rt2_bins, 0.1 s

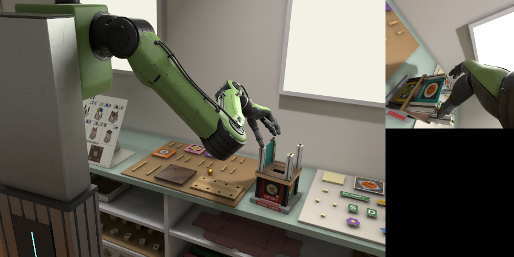R 433 -475 233, -9 -57 -82, 96 -27 7, 95, tips 15 -8 124, 24 102 125, 6 102 125, -10 40 66. Base. Camera -708 -660 685, 87 35 -35, 38 -92 1

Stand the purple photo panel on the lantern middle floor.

0 127 125 134 124 126 128 3 128 128 128 128 128 128 128 128 128 128 128 128 128 128 128
